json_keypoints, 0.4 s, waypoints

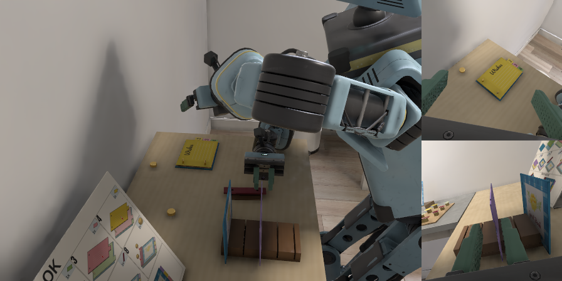R 305 132 893, -6 100 0, 100 6 0, 26. L 467 70 1085, 49 -65 -58, -83 -55 -7, 110. Base. Camera 270 978 1537, 17 -84 -52, -98 -19 -2
{"right": {"points": [312.2, 12.4, 892.9, 282.3, 130.8, 893.3, 327.7, 133.5, 893.3]}, "left": {"points": [409.2, 148.8, 1155.0, 413.5, 34.3, 1080.8, 521.4, 106.3, 1089.9]}, "base": [0.0, 0.0, 0.000]}

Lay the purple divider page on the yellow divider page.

{"right": {"points": [308.0, 70.8, 892.4, 278.9, 189.4, 892.0, 324.4, 191.8, 892.3]}, "left": {"points": [409.1, 148.7, 1155.0, 413.4, 34.2, 1080.8, 521.3, 106.2, 1089.9]}}
